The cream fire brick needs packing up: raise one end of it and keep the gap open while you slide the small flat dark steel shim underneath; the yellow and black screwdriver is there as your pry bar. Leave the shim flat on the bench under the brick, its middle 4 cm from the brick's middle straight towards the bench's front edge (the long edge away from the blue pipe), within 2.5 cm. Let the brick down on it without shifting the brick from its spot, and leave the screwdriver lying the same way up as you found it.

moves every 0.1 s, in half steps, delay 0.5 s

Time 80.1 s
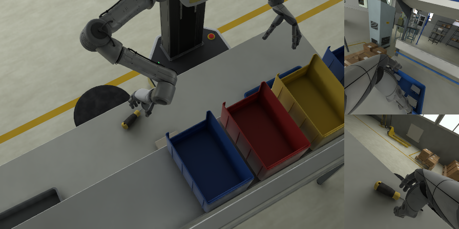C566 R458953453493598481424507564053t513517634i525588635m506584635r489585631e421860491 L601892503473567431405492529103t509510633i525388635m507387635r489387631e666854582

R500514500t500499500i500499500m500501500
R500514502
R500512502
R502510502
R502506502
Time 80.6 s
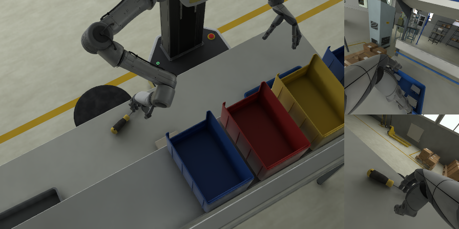C566 R458958452493598481424507564047t514520634i525583635m506582635r489583631e422862489 L601892503473567431405492529103t509510633i525388635m507387635r489387631e666854582

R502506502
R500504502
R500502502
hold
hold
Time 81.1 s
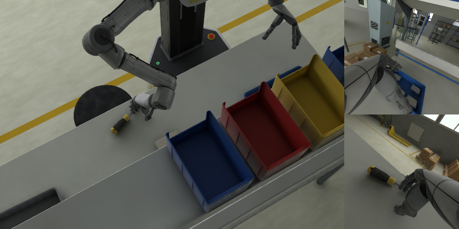C566 R457962452493598481424507564047t513519634i525583635m506582635r489583631e423864488 L601892503474567431405492529103t509510633i525388635m507387635r489387631e666854582

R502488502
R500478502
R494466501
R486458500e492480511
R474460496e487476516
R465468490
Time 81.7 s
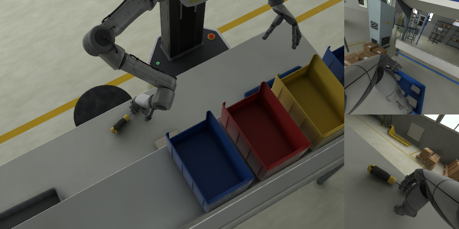C566 R457963452493598481424507564047t513519634i525583635m506582635r489583631e423865488 L601892503473567431405492529103t509510633i525388635m507387635r489387631e666854582

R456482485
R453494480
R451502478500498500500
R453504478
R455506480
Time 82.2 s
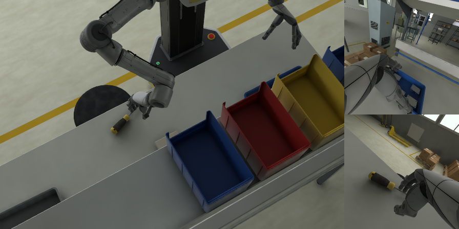C566 R455955451493598481424507564047t513519634i525582635m506582635r489583631e421861491 L601892503473567431405492529103t509510633i525388635m507387635r489387631e666854582

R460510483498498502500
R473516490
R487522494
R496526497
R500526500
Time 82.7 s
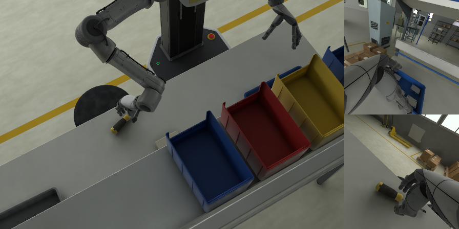C566 R443954445494598482423507564047t513519634i525582635m506582635r489583631e416860495 L601892503473567431405492529103t509510633i525388635m507387635r489387631e666854582

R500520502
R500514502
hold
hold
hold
